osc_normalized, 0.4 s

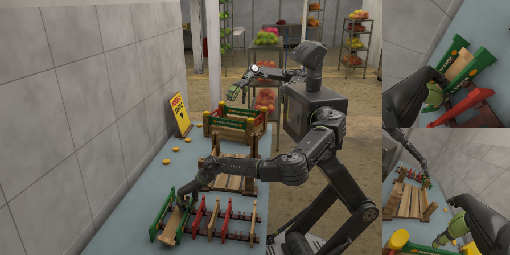R 280 -365 276, 30 28 -91, 67 62 41, 96, tips 15 -12 123, 21 106 124, 4 106 125, -13 107 122, -28 104 102. L 624 273 47, 11 31 -95, -94 33 -1, 4, tips 15 -37 124, 23 -56 126, 6 -56 126, -10 -40 61, -21 -40 55. Base. Camera 618 1231 804, -3 -92 -39, -100 7 -7

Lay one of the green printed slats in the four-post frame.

[0.000, 0.000, 0.000, 0.000, 0.000, 0.000, -1.00, 0.000, 0.000, 0.000, 0.000, 0.000, 0.000, 0.000, 0.000, 0.000, 0.000, 0.000, 0.000, 0.000, 0.000, 0.000, -0.001, 0.002, 0.044, 0.000, 0.000, 0.000, 1.00, 0.000, 0.000, 0.000, 0.000, 0.000, 0.000, 0.000, 0.000, 0.000, 0.002, -0.010, -0.024, -0.007, -0.006, -0.019, 0.000, 0.000, 0.000]
